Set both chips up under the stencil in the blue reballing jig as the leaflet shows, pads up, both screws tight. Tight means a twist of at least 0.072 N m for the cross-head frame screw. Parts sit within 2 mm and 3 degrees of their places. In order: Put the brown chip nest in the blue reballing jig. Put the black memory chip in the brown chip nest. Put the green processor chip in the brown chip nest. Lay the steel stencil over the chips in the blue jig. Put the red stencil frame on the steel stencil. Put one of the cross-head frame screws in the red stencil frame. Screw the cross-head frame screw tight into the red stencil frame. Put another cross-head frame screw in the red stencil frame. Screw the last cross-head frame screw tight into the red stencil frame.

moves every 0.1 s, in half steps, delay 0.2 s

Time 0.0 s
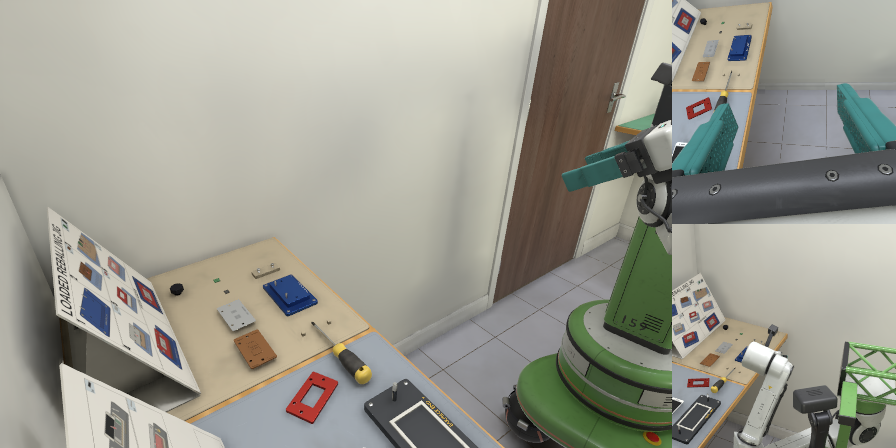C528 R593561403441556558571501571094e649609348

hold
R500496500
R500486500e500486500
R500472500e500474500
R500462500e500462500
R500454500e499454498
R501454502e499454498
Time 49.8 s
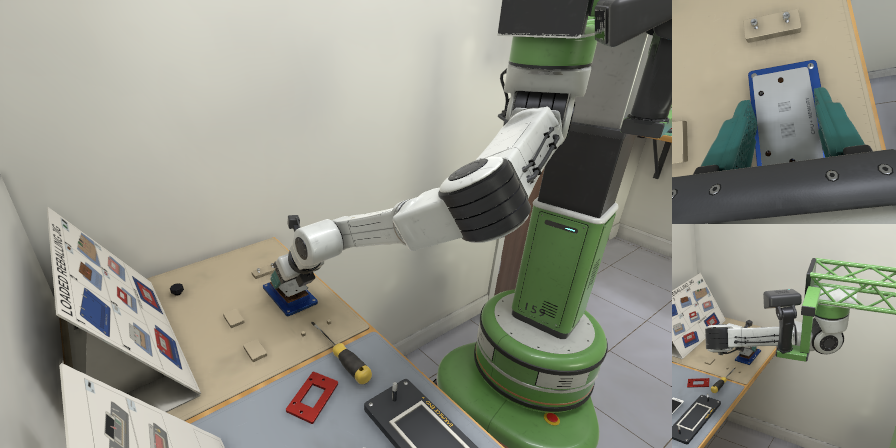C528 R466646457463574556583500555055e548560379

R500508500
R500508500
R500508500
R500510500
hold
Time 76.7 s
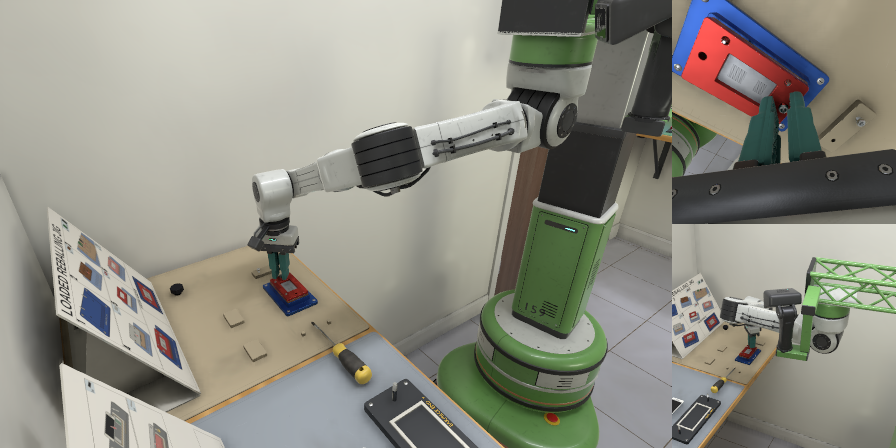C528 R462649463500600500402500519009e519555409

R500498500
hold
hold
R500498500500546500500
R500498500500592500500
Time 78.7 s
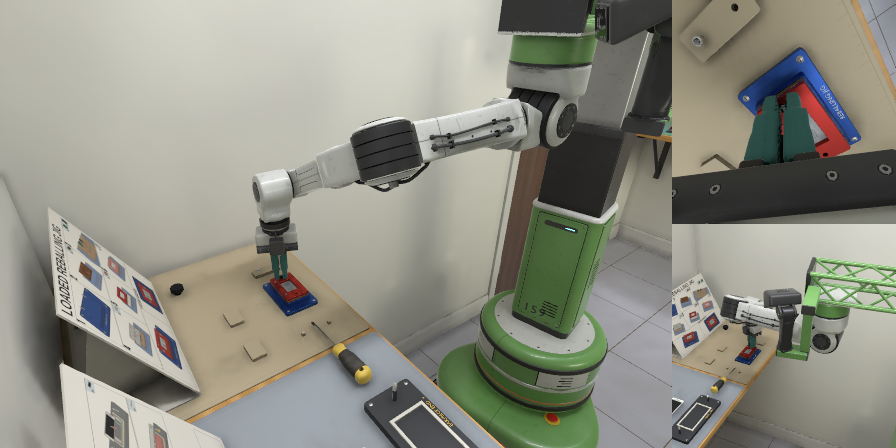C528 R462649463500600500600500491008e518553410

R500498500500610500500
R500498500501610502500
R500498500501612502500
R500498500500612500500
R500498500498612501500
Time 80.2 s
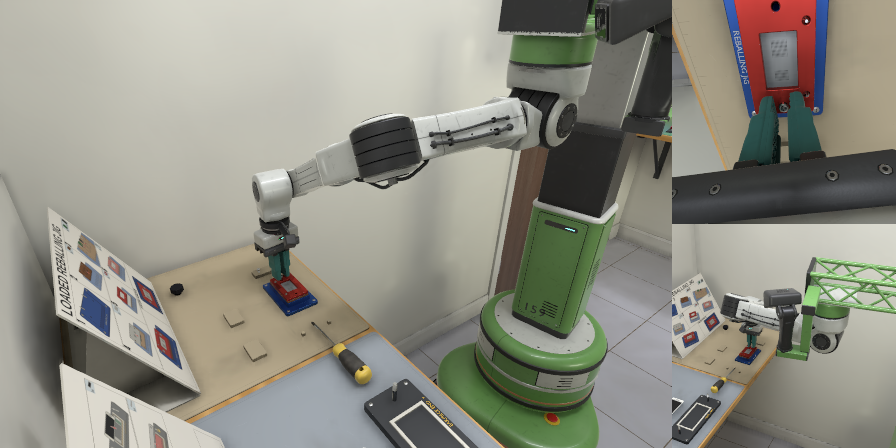C528 R462649463500600500423500436014e518552410

hold
R500496500
R500494500500494500500
R500496500500454500500
R500498500500412500500
R500498500500394500500
R500498500500390500500
R502500501500388500500e499494502
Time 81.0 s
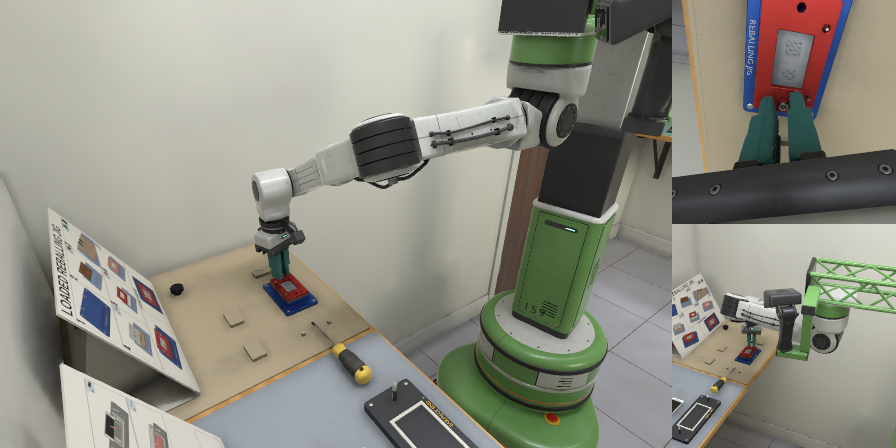C528 R462648463500600500457500410014e518551410

R501500502500388500500
R500500500500390500500
R500500500500390500500
R500498500500388500500
R500500500500388500500
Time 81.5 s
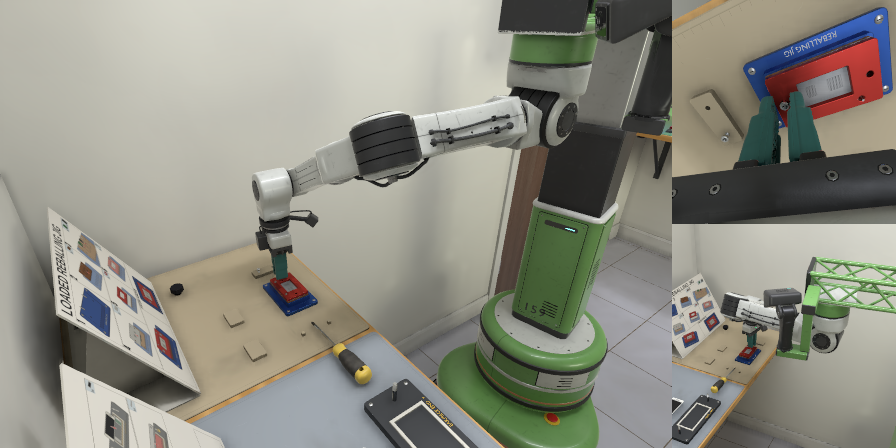C528 R462648463500600500555500417014e518551410

R502500499500388500500
R502498499500390500500
R500498500500390500500
R500500500500388500500
R500500500500388500500
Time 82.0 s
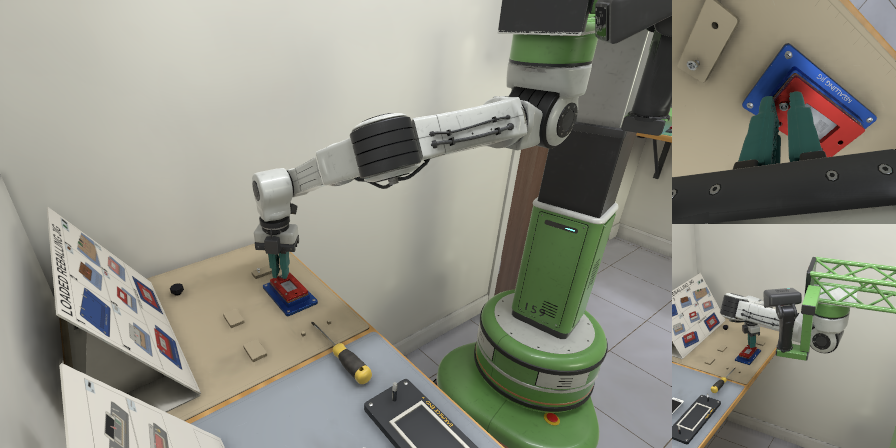C528 R462648463500600500600500505014e518551410

R500498500500390500500
R501498502500390500500
R501500502500388500500
R500500500500388500500e498498501
R500500500500388500500
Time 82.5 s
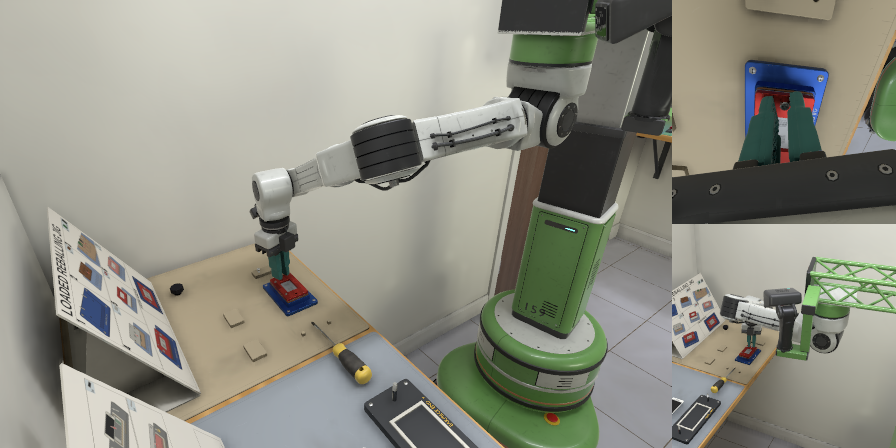C528 R462648463500600500546500589014e519552409

R500498500500390500500
R500498500500390500500
R500500500500388500500
R501500502500388500500
R500500500500390500500
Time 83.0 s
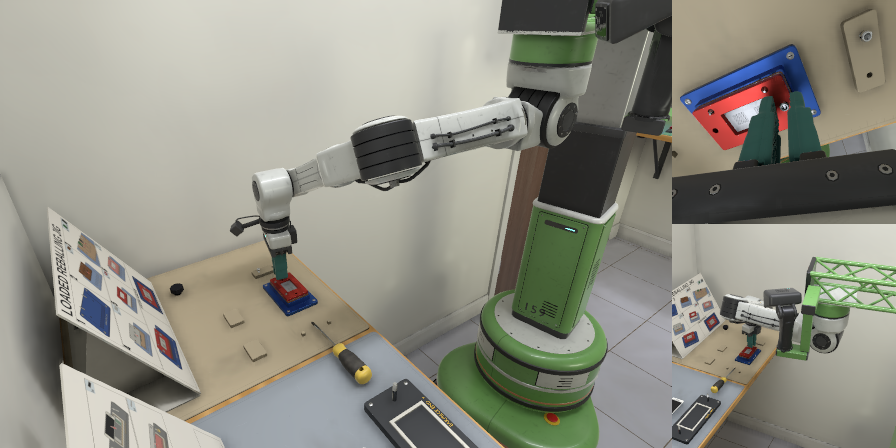C528 R462648463500600500447500585014e519552409

R500500500500396500500
R502502499499434498500
R502504499
R500504500500496500500
hold
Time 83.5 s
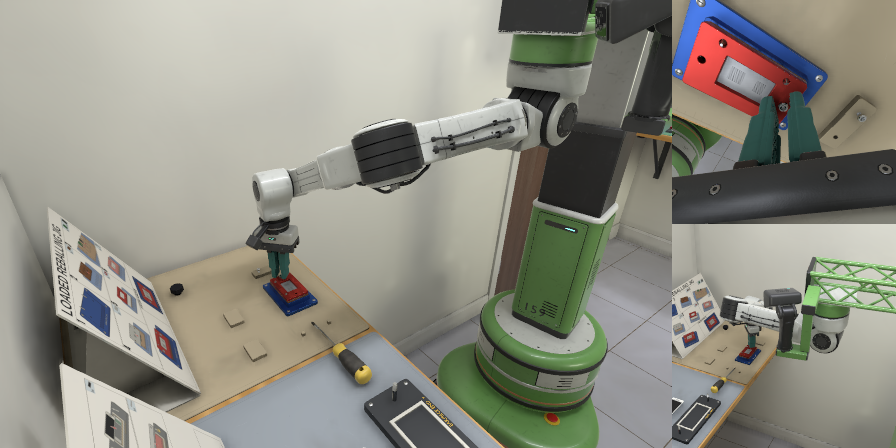C528 R462648463500600500402500520014e519554409

hold
R500498500500502500486
hold
hold
hold
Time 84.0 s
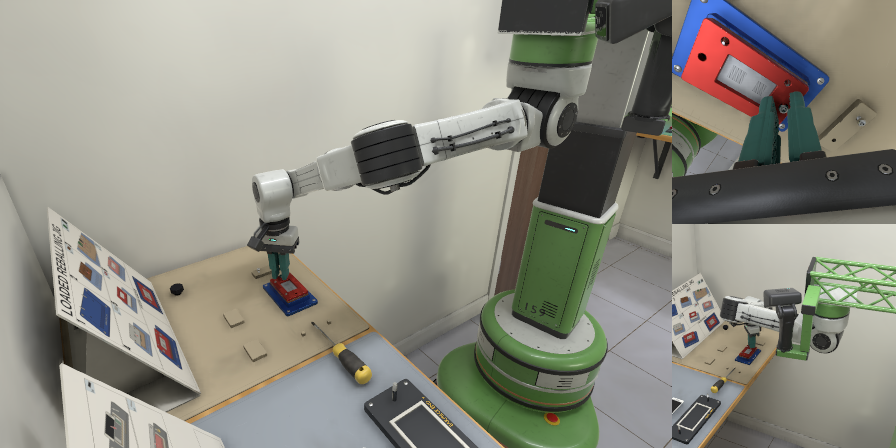C528 R462649463500600500402500520014e519554409

hold
hold
hold
hold
R500500500500546500500
R500500500500592500500
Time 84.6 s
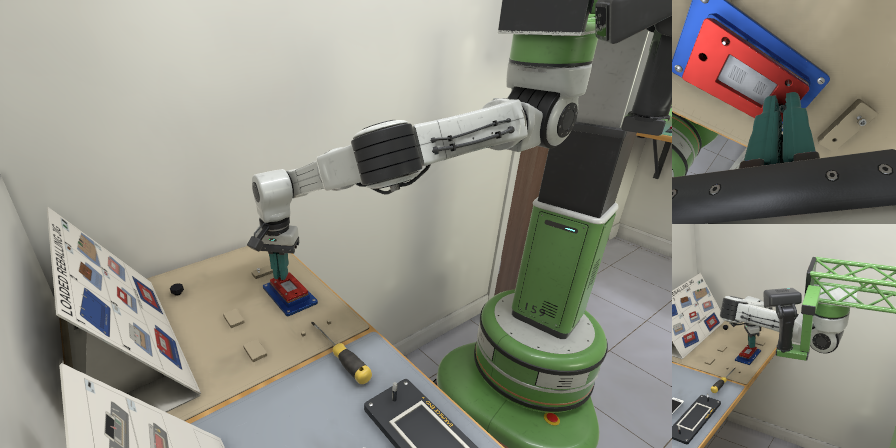C528 R462649463500600500402500520007e519554409

R501500502501608502500
R501500502501610502500
R500500500500612500500
R500500500500612500500
R500500500500610500500
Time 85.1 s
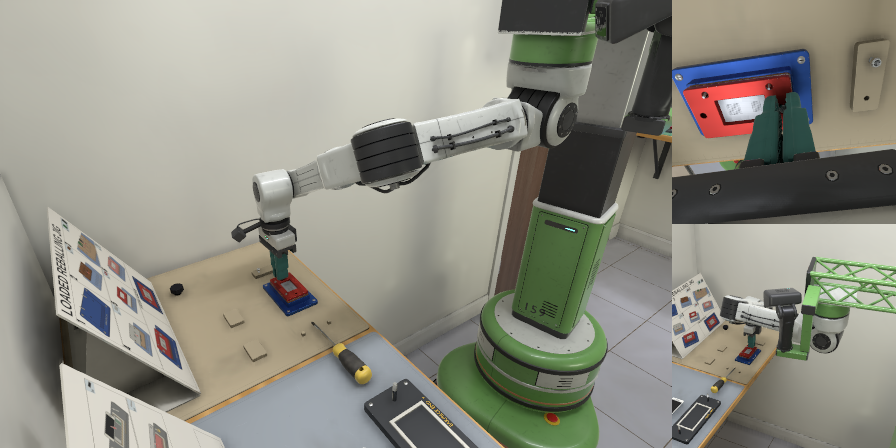C528 R462649463500600500460500592007e519553409

R500500500500610500500
R500500500500612500500
R500500500500612500500
R500500500500610500500
R500500500500610500500
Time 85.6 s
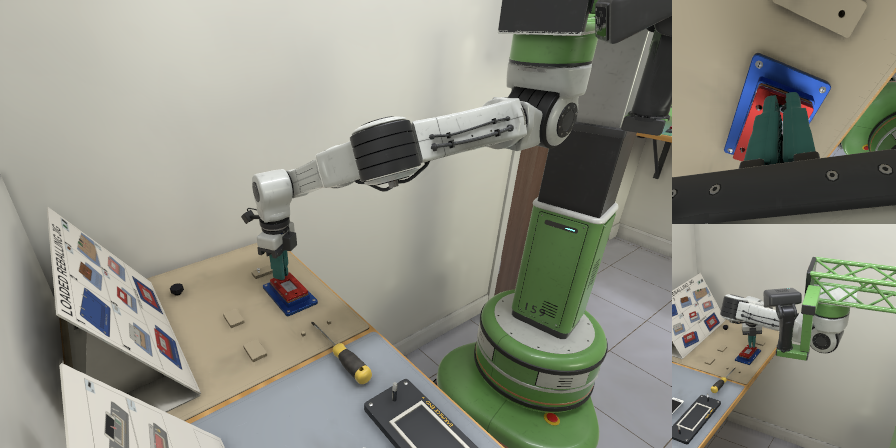C528 R462649463500600500558500581007e518552410

R500500500500612500500
R500500500500612500500
R499500498500610500500
R499500498500610500500
R499500498500610500500
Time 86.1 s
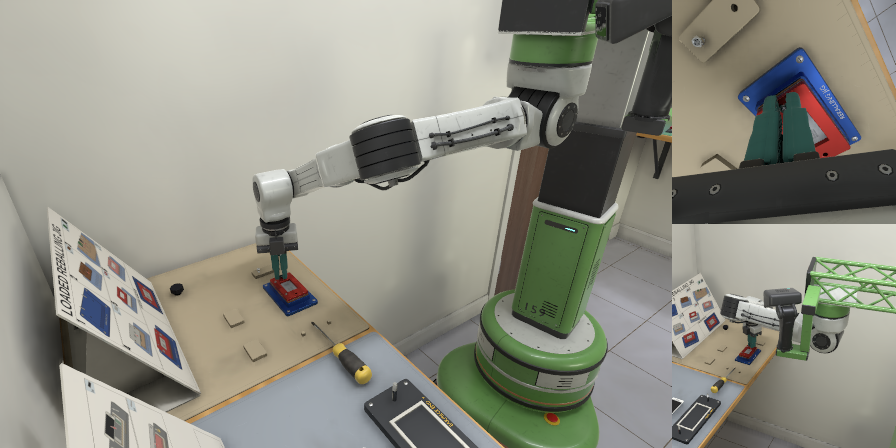C528 R462649463500600500600500491007e518552410

R499500498500612500500
R500500500500612500500
R500500500500610500500
R500500500500610500500
R498500501500612500500
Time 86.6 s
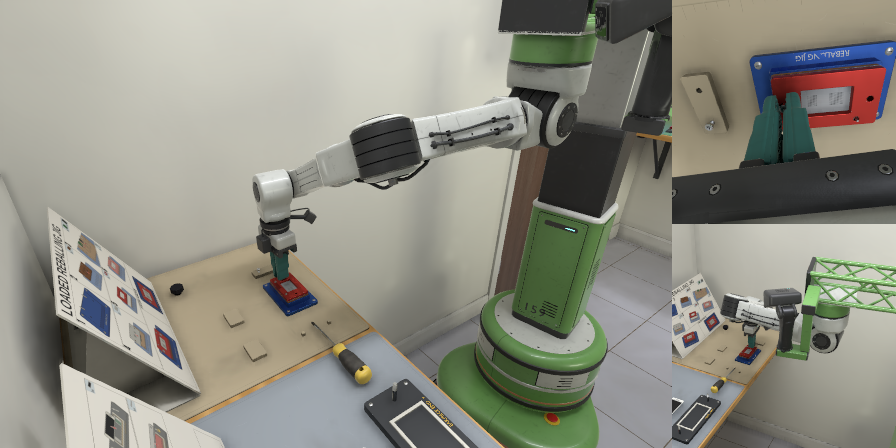C528 R462649463500600500544500410007e518552410

R498500501501612502500
R498500501501610502500
R498500501501610502500
R498500501500604500510
R498500501500566500507
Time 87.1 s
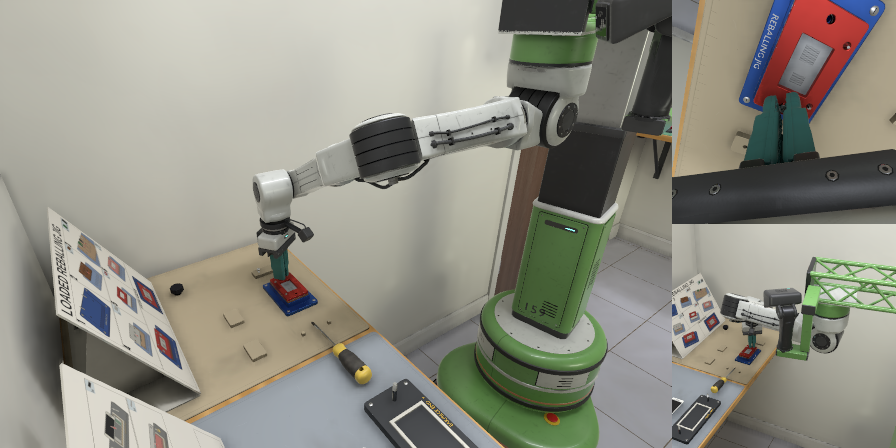C528 R462649463500600500445500417007e518551410

hold
hold
hold
R502498499500500500500
hold
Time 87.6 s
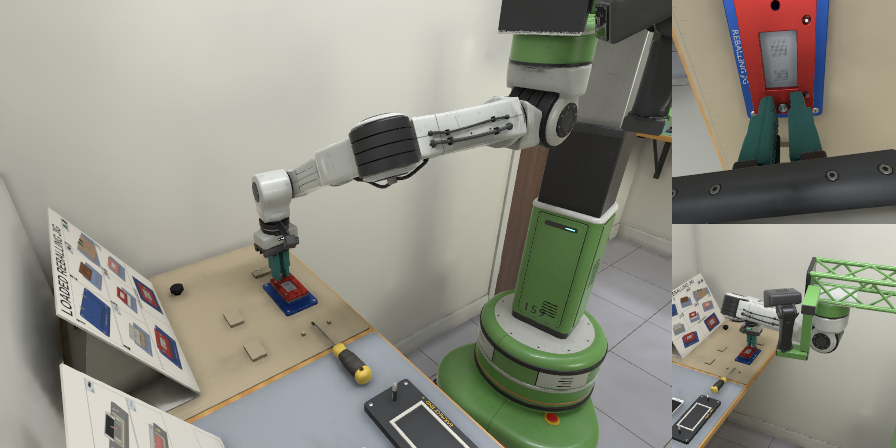C528 R462649463500600500423500436014e518551410

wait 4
R500498500
R500494500500492500500
R500494500500454500500
R500498500500414500500
R501500502500394500500
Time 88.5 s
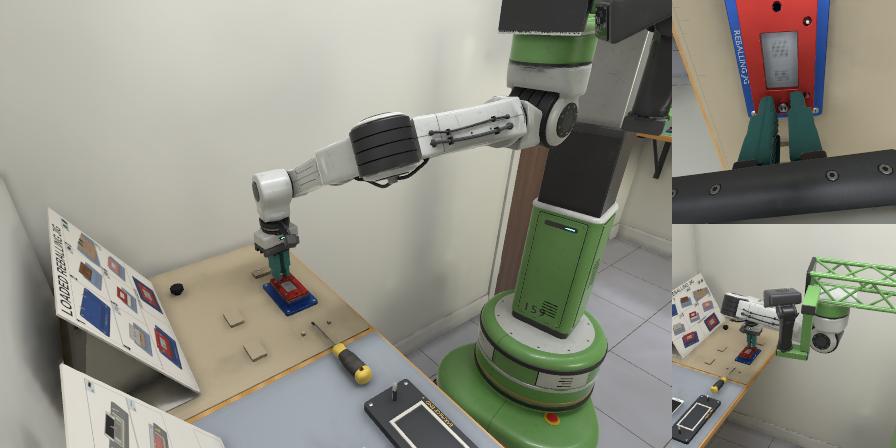C528 R462648463500600500428500431014e518551410

R501500502500388500500
R500500500500388500500e499496502
R500498500500388500500
R500498500500390500500
R502500499500390500500
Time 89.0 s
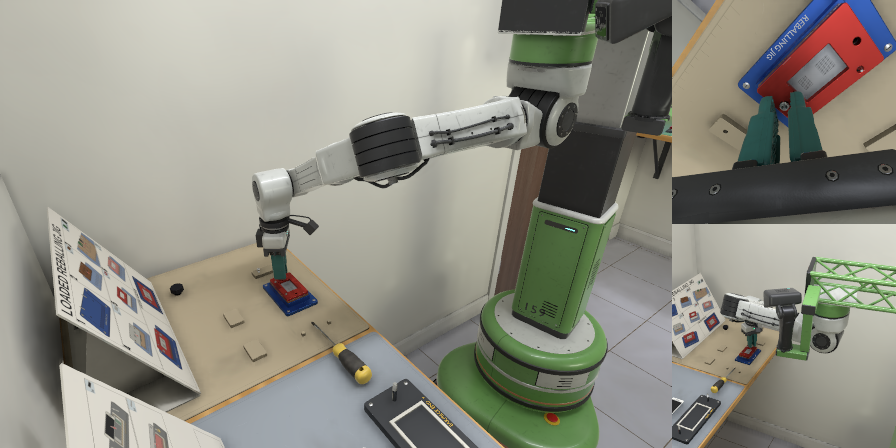C528 R462648463500600500518500402014e518550410

R500500500500388500500
R500500500500388500500
R500500500500388500500
R500498500500388500500
R500498500500390500500
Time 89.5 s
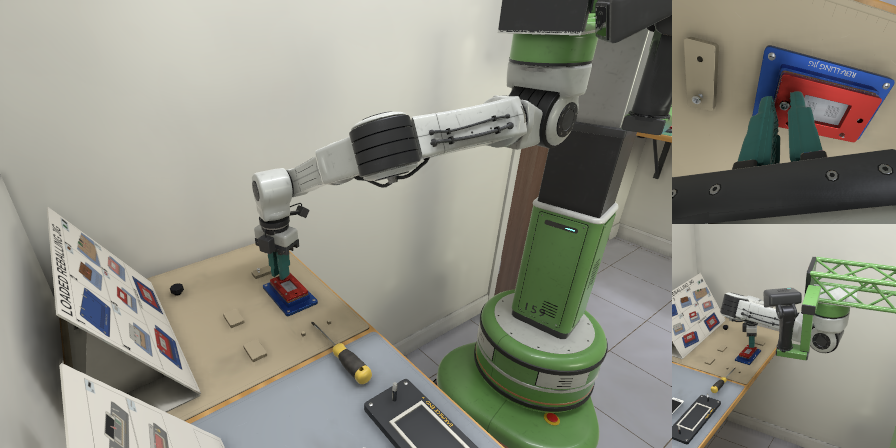C528 R462648463500600500594500466014e518551410

R500500500500390500500
R500500500500388500500
R500498500500388500500
R500498500500388500500
R501500502500390500500
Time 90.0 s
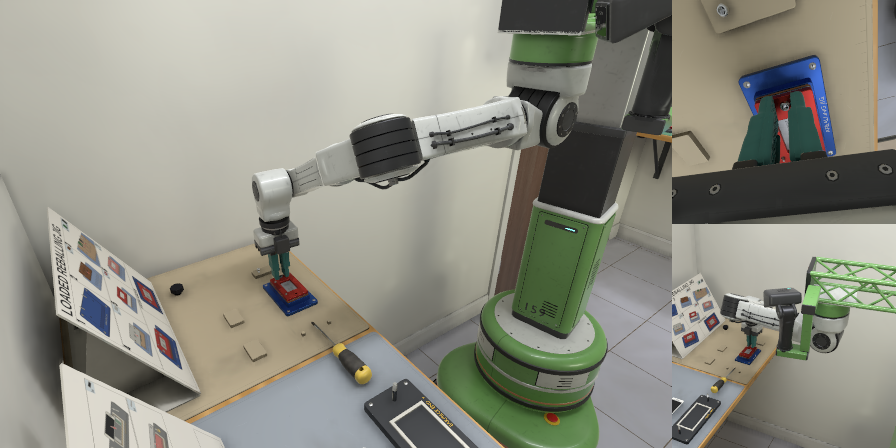C528 R462648463500600500577500564014e518552410

R501500502500390500500
R500498500500388500500
R502498499500388500500
R502500499500390500500
R501500502500390500500
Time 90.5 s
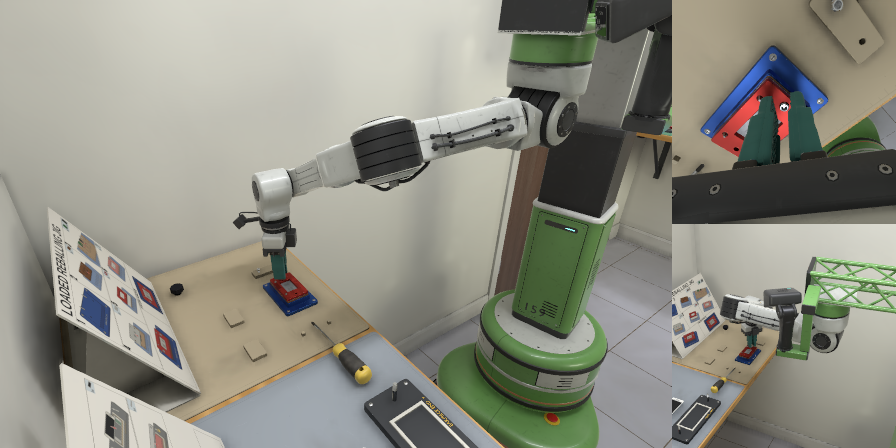C528 R462648463500600500484500599014e519552409

R501500502500388500500
R500500500500388500500
R500500500499396498500
R500502500499434498500
R500504500e492484510
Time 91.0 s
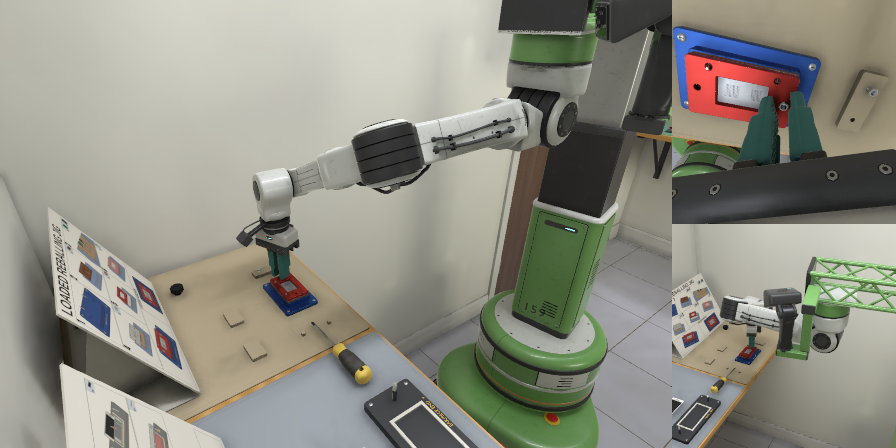C528 R462648463500600500407500538014e519554409

R500504500
hold
hold
R502498499500500500486
hold
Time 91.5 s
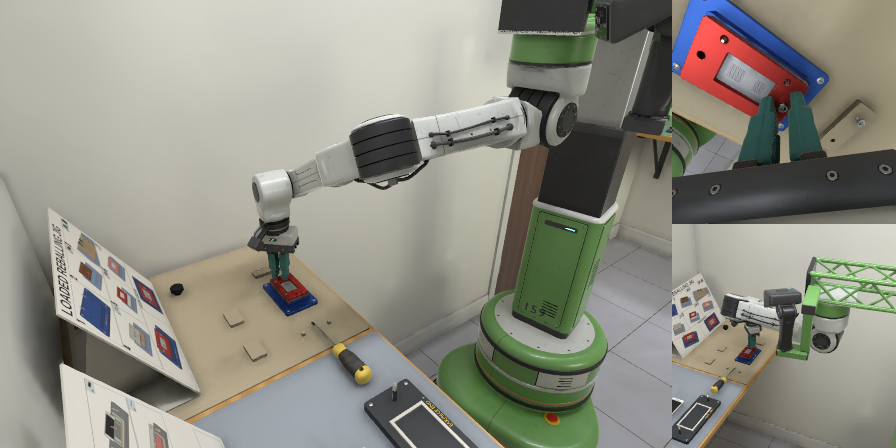C528 R462649463500600500402500519014e518552410

hold
R500500500
hold
hold
hold
hold
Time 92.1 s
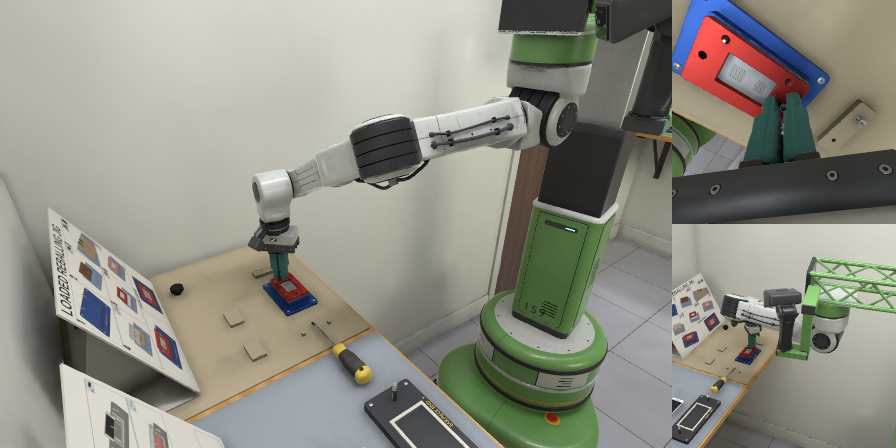C528 R462649463500600500402500519008e518552410

R500500500500546500500
R500500500500592500500
R500500500501610502500
R500500500501610502500
R500500500500610500500
R500500500500612500500
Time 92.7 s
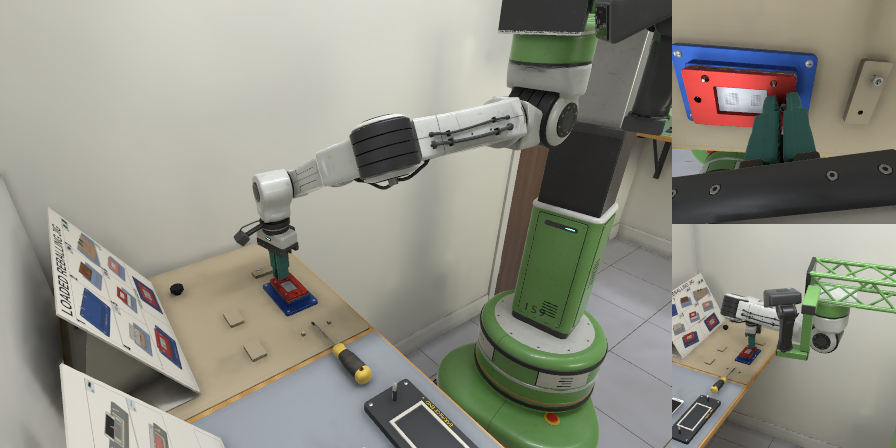C528 R462649463500600500441500581008e518552410

R500500500500612500500
R500500500501612502500
R498500501501612502500
R498500501500610500500
R498500501500610500500
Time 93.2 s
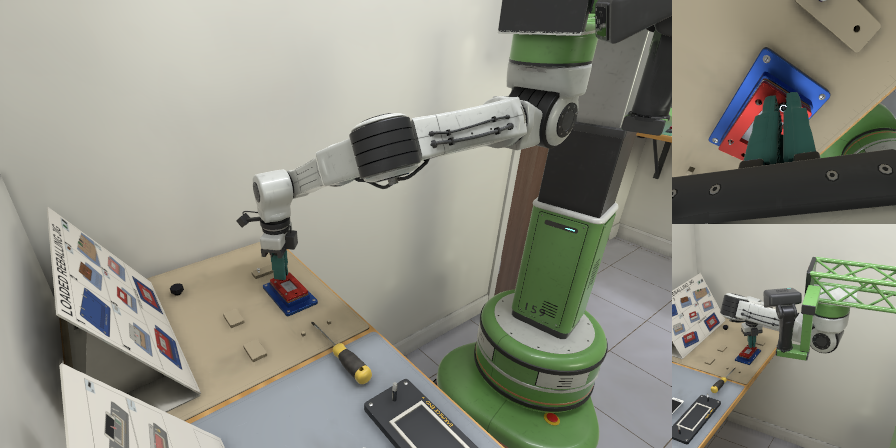C528 R462649463500600500540500592008e518551410

R500500500500612500500
R500500500500612500500
R500500500500612500500
R500500500500612500500
R500500500500610500500
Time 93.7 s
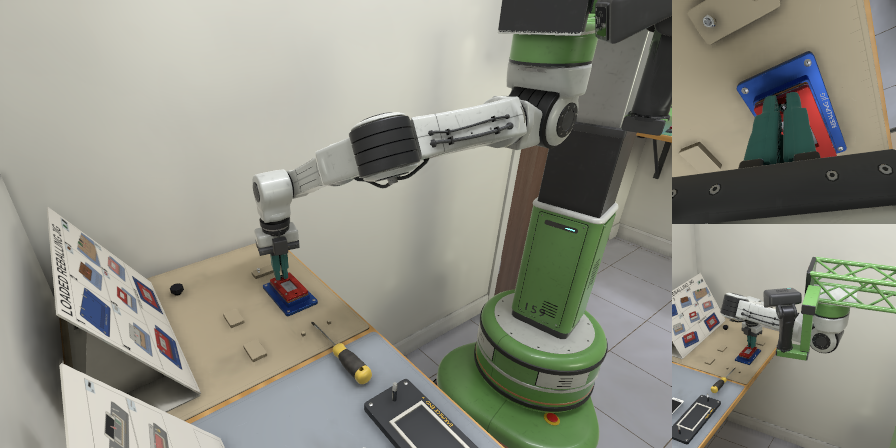C528 R462649463500600500599500512008e518551410

R500500500500610500500
R500500500500612500500
R500500500500612500500
R500500500500612500500
R500500500500610500500
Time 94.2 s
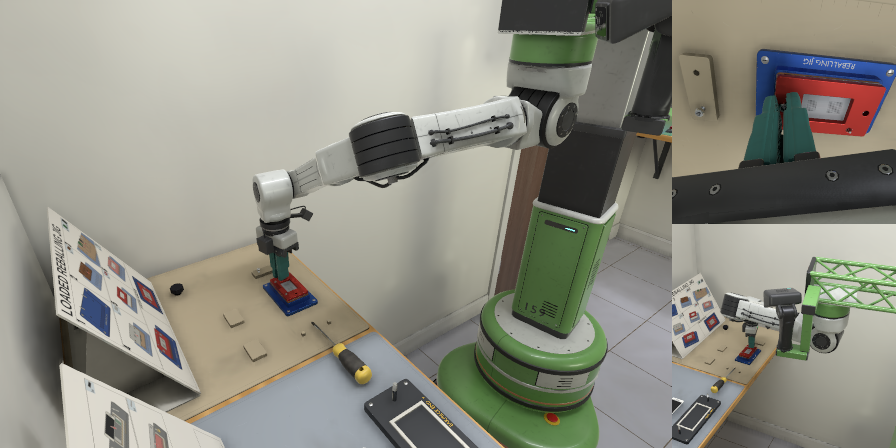C528 R462649463500600500561500421008e518551410

R500500500500610500500
R500500500500612500500
R500500500500612500500
R500500500500612500500
R500500500500604500510
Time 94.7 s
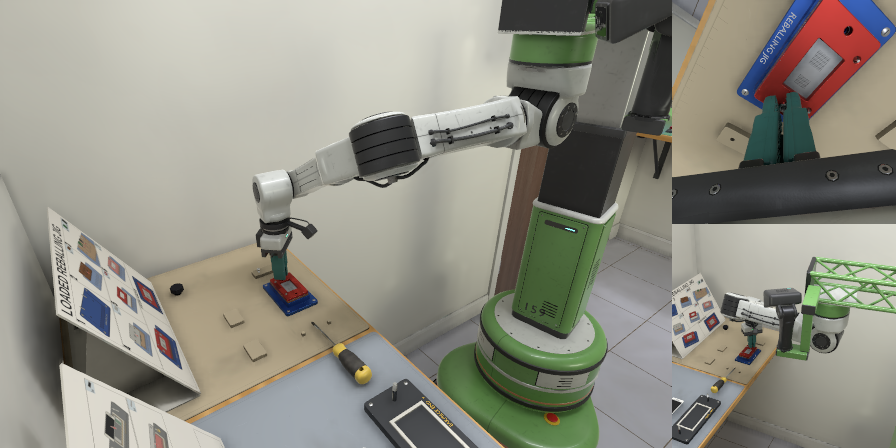C528 R462649463500600500463500407008e518551410

R500500500500564500506
R500500500500524500500
hold
hold
hold
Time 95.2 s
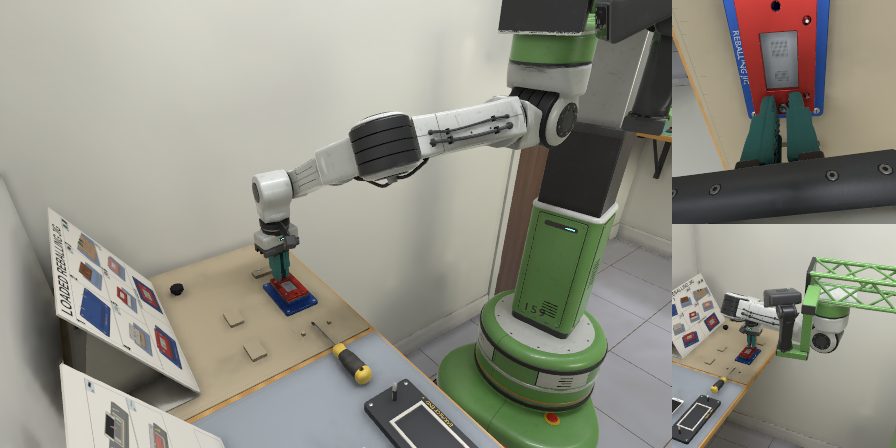C528 R462649463500600500423501437018e518551410

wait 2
R500496500
R500492500500492500500
R500492500500454500500
R500496500500412500500
R500500500498392501500
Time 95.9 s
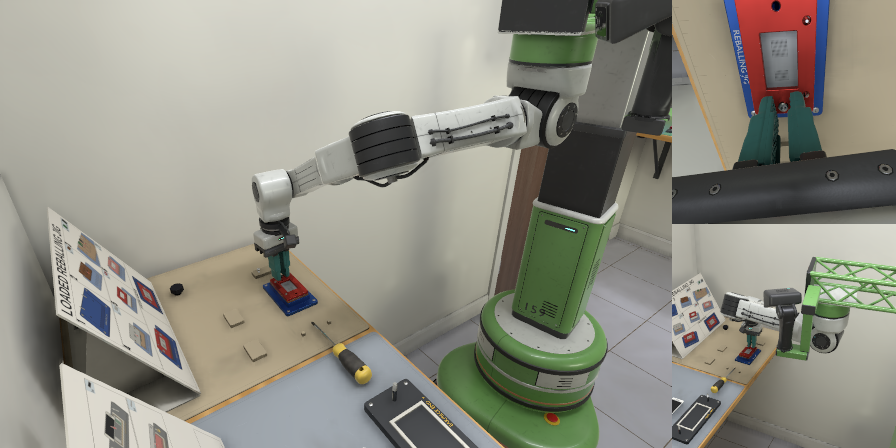C528 R462648463500600500427500431014e518550410

R500500500498390501500
R502500501500390500500
R502500499502388499500e500496500
R500500500500388500500
R500498500500388500500
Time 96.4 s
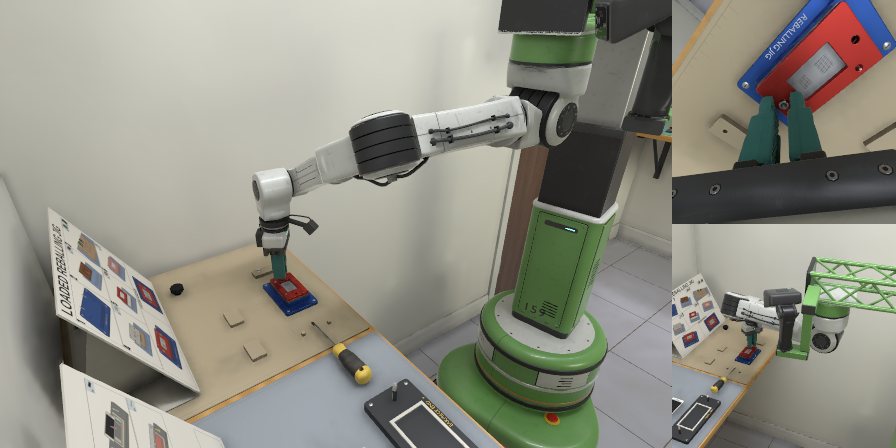C528 R462648463500600500517500402014e518550410

R500498500500390500500
R500498500500390500500
R501500502500388500500
R500500500500388500500
R500500500500388500500
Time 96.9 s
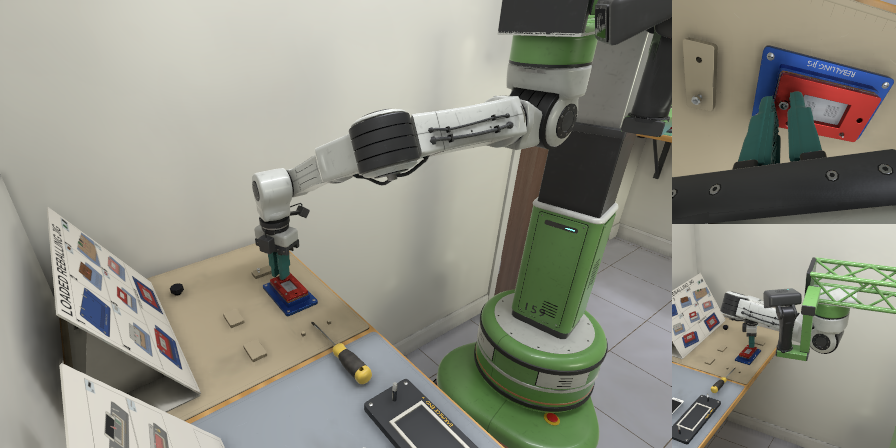C528 R462648463500600500594500465014e518550411

R500498500500388500500
R500498500500390500500
R500500500500390500500
R500500500500388500500
R500500500500388500500
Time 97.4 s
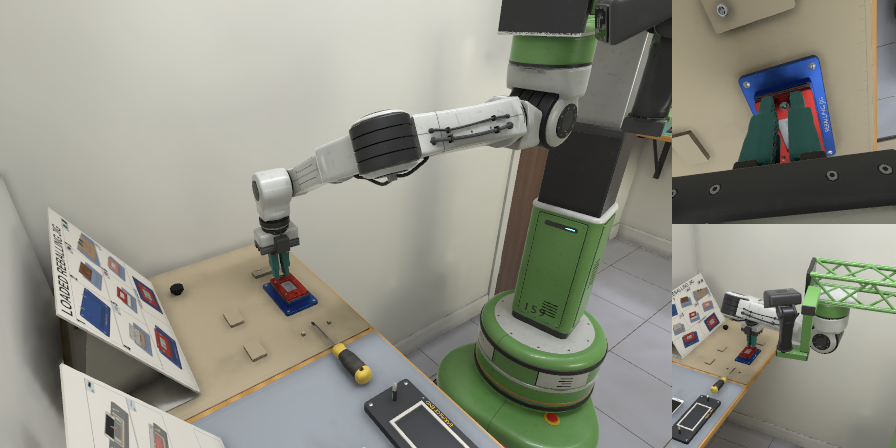C528 R462648463500600500578500563014e518550410

R500500500500390500500
R500500500500390500500
R502498499498388501500
R502498499498388501500e497492505
R501500502500390500500
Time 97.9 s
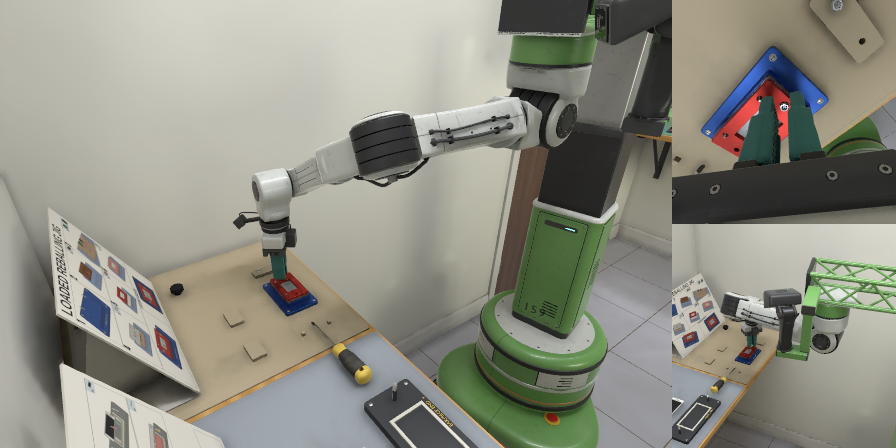C528 R462648463500600500485500599014e518550410

R501500502500390500500
R500498500500388500500
R500498500500396500500
R500502500500434500500
R500506500500476500500
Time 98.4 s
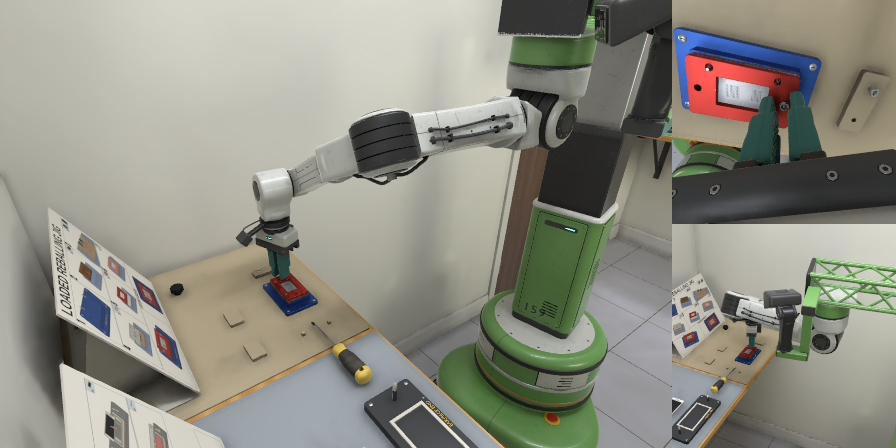C528 R462648463500600500408500538014e518550411

R500506500
hold
hold
R500500500500500500486
hold
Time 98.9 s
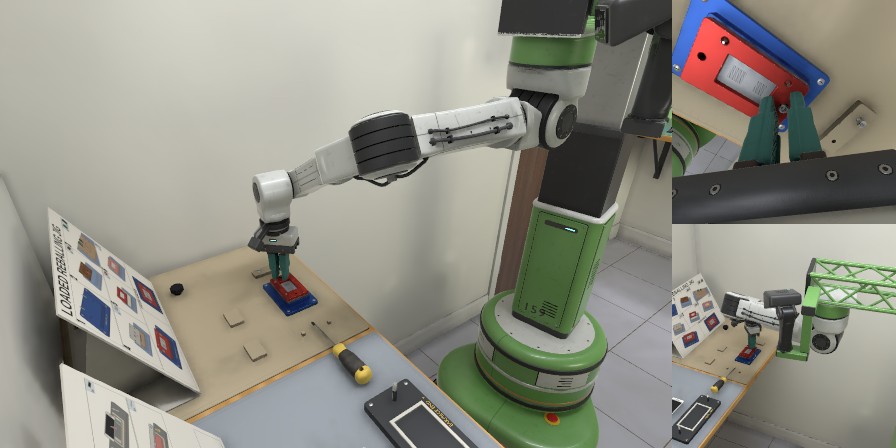C528 R462649463500600500402500519014e518550411

hold
hold
hold
hold
hold
hold
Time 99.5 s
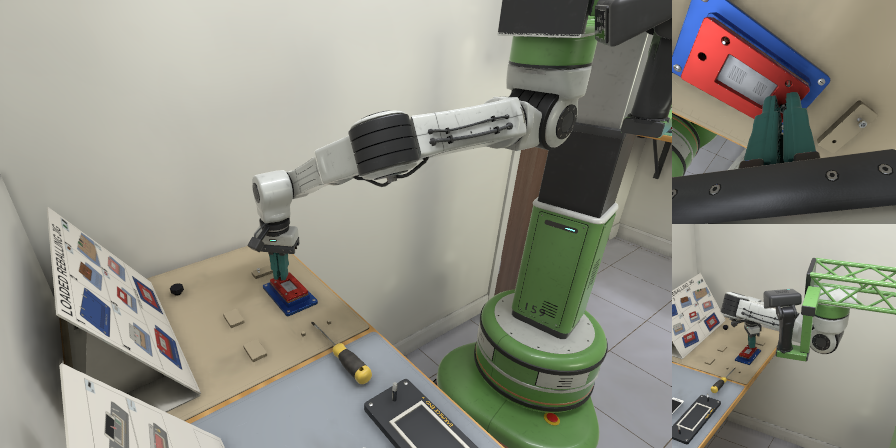C528 R462649463500600500402500519008e518551411

R500498500500546500500
R500498500500592500500
R500498500500610500500
R500498500501612502500
R500498500500612500500
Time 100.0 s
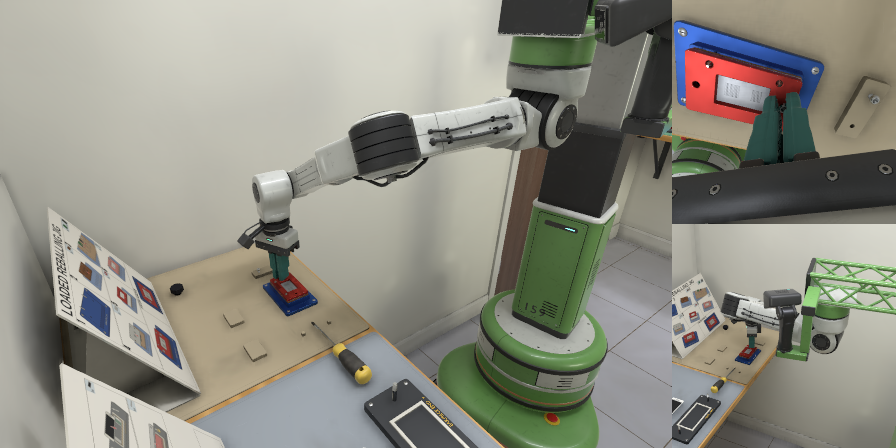C528 R462649463500600500426500567008e518551411

R500498500500610500500
R500498500500610500500
R500498500500612500500
R500500500500612500500
R500500500500612500500
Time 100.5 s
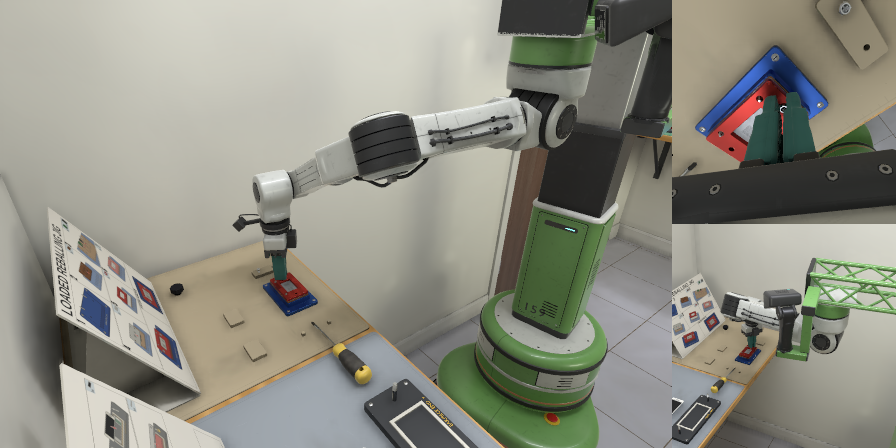C528 R462649463500600500520500598007e518551411

R500500500500612500500
R500500500500610500500
R500500500500610500500
R500500500500612500500
R500500500500612500500
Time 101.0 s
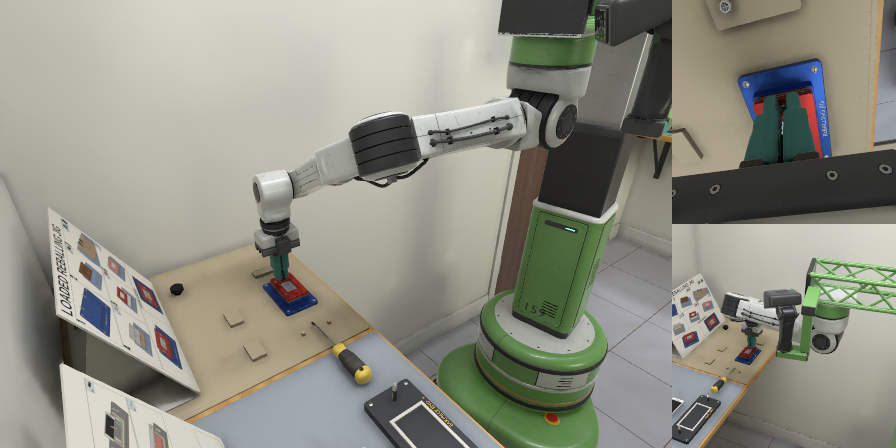C528 R462649463500600500595500533008e518551411

R500498500500612500500
R500498500500610500500
R500498500500610500500
R500498500500612500500
R500500500500612500500e499496502
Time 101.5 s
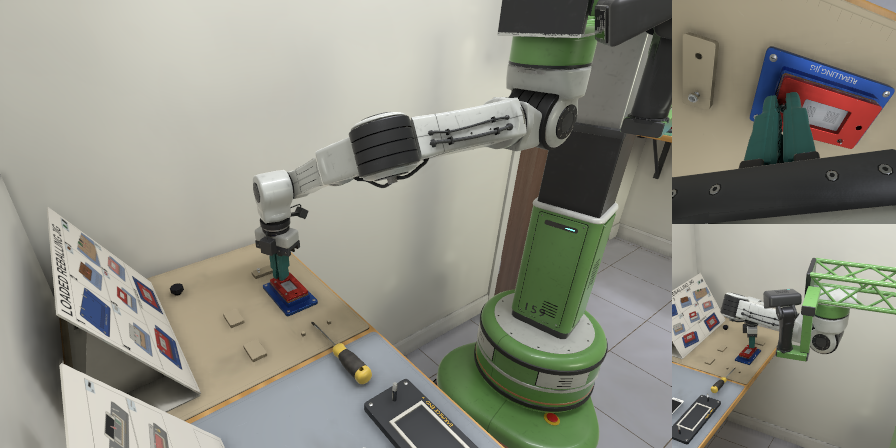C528 R462649463500600500576500435008e518551410

R500500500500612500500
R500500500500612500500
R500500500500612500500
R500500500500612500500
R500500500500612500500
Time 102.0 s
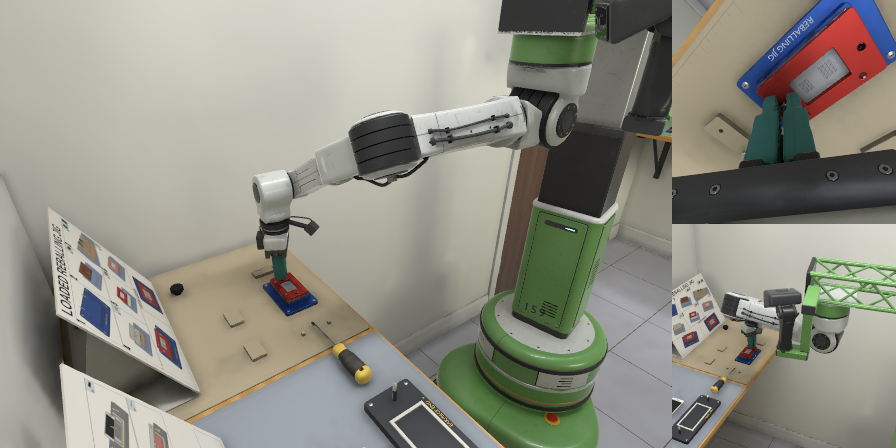C528 R462649463500600500482500402008e518551411

R500500500500604500510
R500500500500566500506
hold
hold
hold
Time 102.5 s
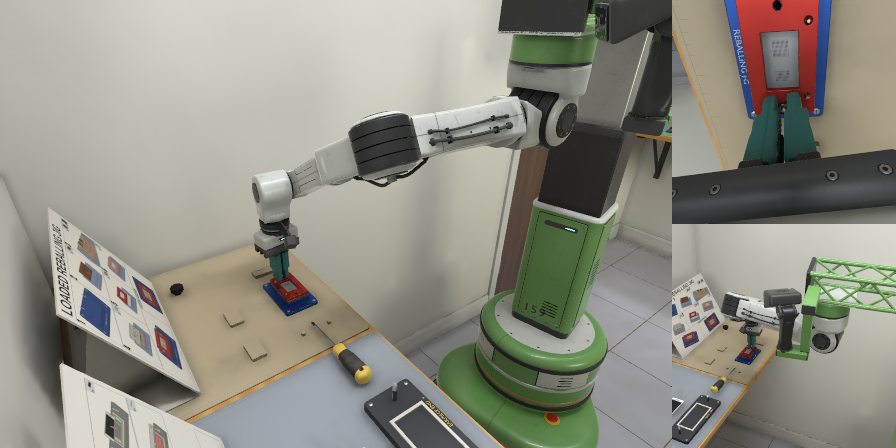C528 R462649463501600500423501437018e518551411

hold
hold
hold
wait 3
R500494500
R500490500500494500500
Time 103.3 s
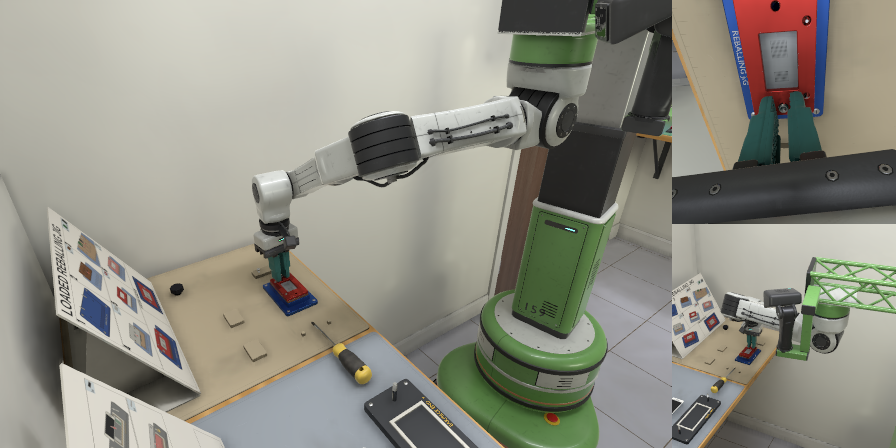C528 R462649463500600500423501436014e518551411

R500492500500454500500
R500498500500412500500
R500500500498394501500
R502498499498390501500
R502498499500388500500
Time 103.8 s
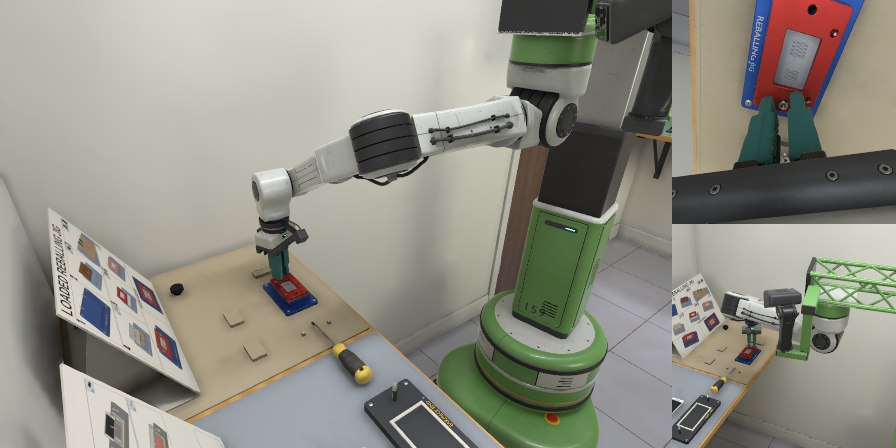C528 R462648463500600500466500406014e518550411

R500500500500388500500e502494499
R500500500500390500500
R501498502500390500500
R500498500500388500500
R500500500500388500500
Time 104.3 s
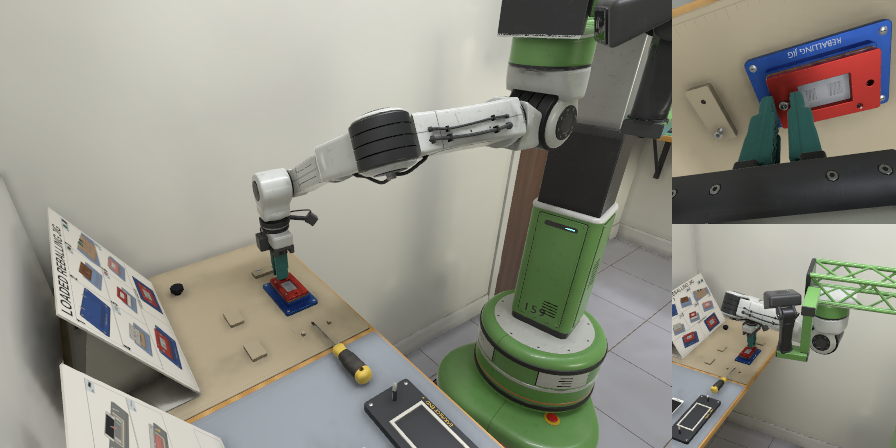C528 R462648463500600500564500423014e518549411

R500500500500390500500
R501500502500390500500
R501500502500388500500
R500498500500388500500
R500498500500390500500
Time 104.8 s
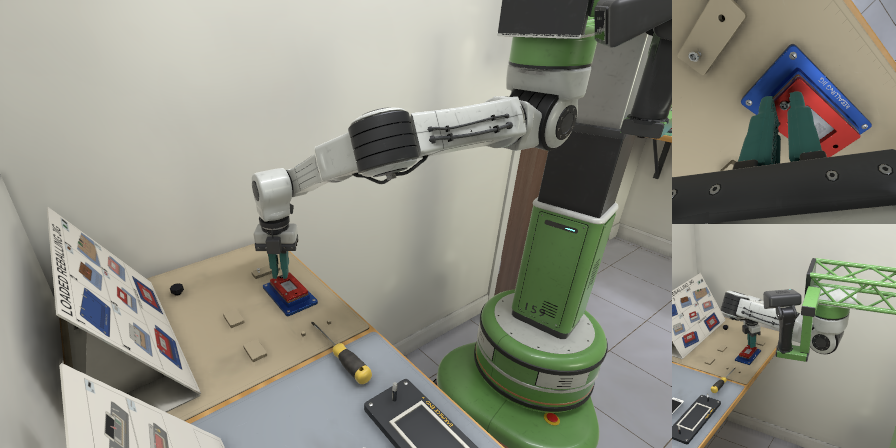C528 R462648463500600500599500516014e518549411

R500498500500390500500
R500500500500388500500
R500500500500388500500
R502500499498390501500
R502500499498390501500
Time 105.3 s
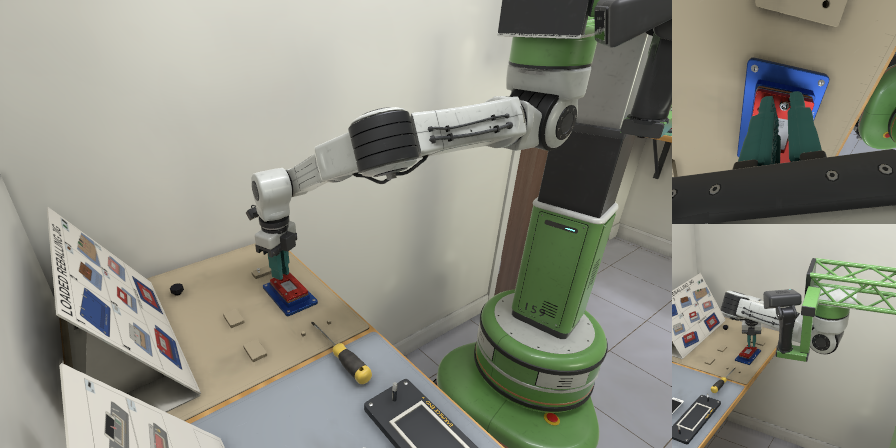C528 R462648463500600500537499593014e518549411

R500498500500388500500
R500498500500388500500e499494502
R500500500500388500500
R501500502500390500500
R502500499500390500500
